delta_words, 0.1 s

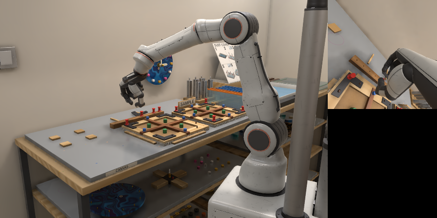R -139 361 1394, 17 95 25, -69 -7 72, 11, tips 24 44 155, 25 90 157, 9 62 105, -14 56 91, -30 55 84. Base. Camera 1312, 0 26 96, 100 1 0

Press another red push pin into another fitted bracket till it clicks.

R right 17 down 33 away 46 tipaway 1 tipright 1 close 1t500500500i500500500m500500500r500501501l500500500 B500500500
